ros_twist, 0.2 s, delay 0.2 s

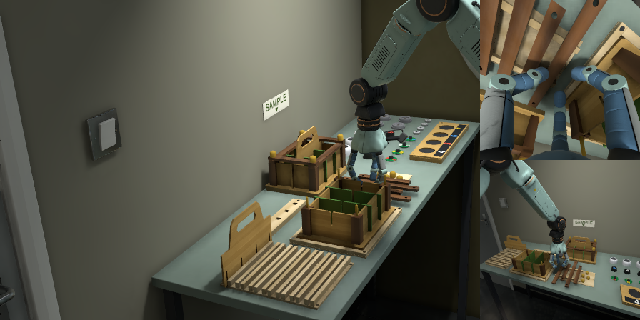R 418 -232 61, 0 0 -100, 11 99 0, 35, tips 0 -26 146, 22 13 147, -22 12 147. Base. Camera 14 1422 772, 40 -85 -35, -91 -40 -8

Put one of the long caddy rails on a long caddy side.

twist: {linear: {x: 0.000, y: 0.000, z: 0.000}, angular: {x: 0.00, y: 0.00, z: 0.00}}
gripper: {position: 0.035}
thumb: {thumb_x: 0.000, thumb_y: 0.000, thumb_z: 0.000}
index: {index_x: 0.000, index_y: 0.000, index_z: 0.000}
middle: {middle_x: 0.000, middle_y: 0.000, middle_z: 0.000}
cmd_vel: {linear: {x: 0.000, y: 0.000}, angular: {z: 0.00}}
